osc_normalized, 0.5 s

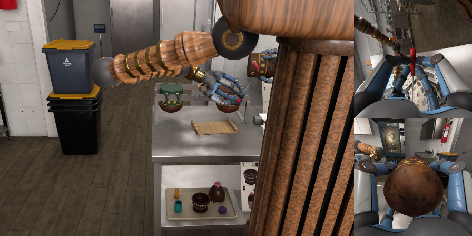R 745 -103 338, 21 98 -1, 69 -15 -70, 125, tips 0 -70 178, 71 1 179, 0 75 179, -72 2 179. L 448 96 269, -41 -84 -36, -51 53 -67, 22, tips 0 21 178, 20 0 178, 1 -20 178, -20 1 178. Base. Camera -732 461 697, 91 -8 -41, -7 -100 3

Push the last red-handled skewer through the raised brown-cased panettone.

[0.000, 0.000, 0.000, 0.000, 0.000, 0.000, -0.13, 0.000, 0.000, 0.000, -0.001, 0.006, -0.001, 0.000, 0.000, 0.000, 0.000, 0.000, 0.000, 0.029, -0.355, 0.196, -0.349, 0.158, 0.302, 0.93, 0.000, 0.000, 0.000, 0.000, 0.000, 0.000, 0.000, 0.000, 0.000, 0.000, 0.000, 0.000, 0.000, 0.000, 0.000]
